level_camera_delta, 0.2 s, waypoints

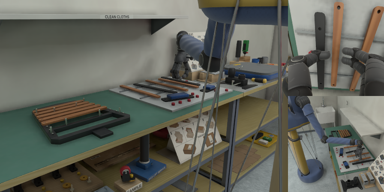R 241 383 1700, 0 100 0, -71 0 -71, 30, tips 0 -27 159, 15 25 160, -15 26 161. Base. Camera 1199, 0 28 96, 100 0 0

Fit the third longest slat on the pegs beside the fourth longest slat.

R484514516501500500500t500500500i500500500m500500500 B500500500
